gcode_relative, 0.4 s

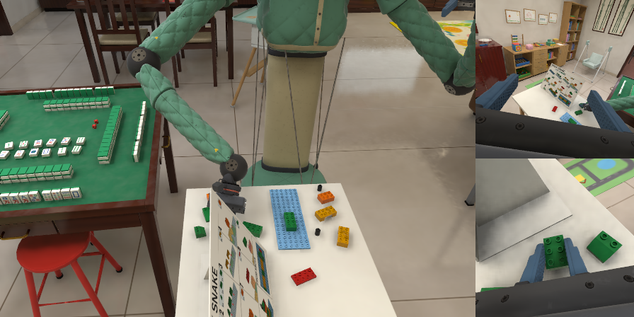R 891 -250 12, 76 -12 -64, -16 -99 0, 30. L 658 346 602, 78 -61 -15, -63 -77 -11, 110. Camera 1581 -134 852, -78 -7 -62, -9 100 0

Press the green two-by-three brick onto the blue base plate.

T1 G91 G1 X-9.2 Y11.6 Z31.8 A-0.1 B0.0 C1.0 S20.8
T2 G91 G1 X0.3 Y0.1 Z-0.2
